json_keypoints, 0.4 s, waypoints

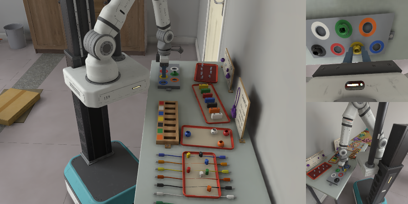R 37 375 38, 0 -1 -100, 80 -60 1, 26. Base. Camera 1222 -523 846, -68 47 -56, 57 82 0
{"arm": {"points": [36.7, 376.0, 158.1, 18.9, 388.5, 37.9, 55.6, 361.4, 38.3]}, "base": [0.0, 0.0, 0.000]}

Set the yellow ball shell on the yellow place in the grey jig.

{"arm": {"points": [36.7, 375.8, 152.6, 13.6, 392.1, 32.3, 60.8, 357.5, 32.8]}}
